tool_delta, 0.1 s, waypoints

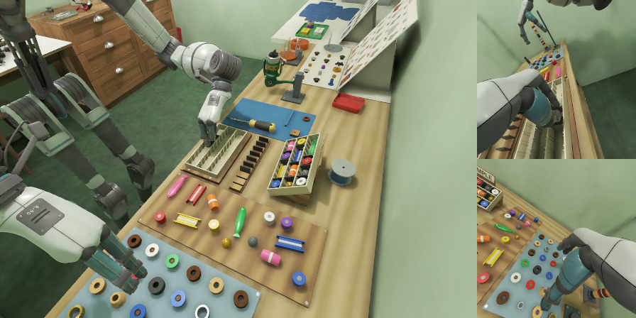R -246 410 162, 0 100 0, 89 0 -45, 119, tips 21 -14 152, 30 130 154, 6 130 155. L -116 556 618, -7 99 -15, 21 16 96, 0, tips 19 -46 152, 24 -74 154, 9 -56 79. Base. Camera 582, -2 73 69, 100 3 0

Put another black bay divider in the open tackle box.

R500500500500500500500t500500500i500500500m500500500 L500496483499500499500t502503501i500501500m500501506
